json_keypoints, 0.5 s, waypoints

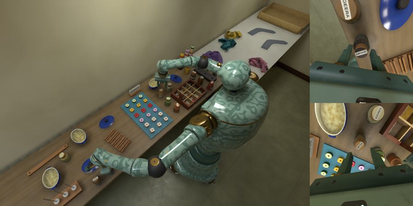R 525 65 1001, 0 -1 -100, -75 -66 1, 48. L 303 718 938, -1 0 -100, 87 -49 -2, 48. Base. Camera -43 697 1958, 41 -41 -82, -68 -73 2
{"right": {"points": [525.8, 65.5, 1120.8, 550.9, 86.8, 1000.5, 500.0, 42.3, 1001.0]}, "left": {"points": [305.1, 717.4, 1058.0, 332.9, 701.1, 937.5, 273.6, 734.8, 938.6]}, "base": [0.0, 0.0, 0.000]}

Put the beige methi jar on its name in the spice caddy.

{"right": {"points": [530.9, 66.1, 1059.3, 556.6, 88.5, 939.4, 505.3, 44.4, 939.2]}, "left": {"points": [305.0, 716.9, 1058.4, 332.9, 700.5, 937.9, 273.6, 734.3, 938.9]}}
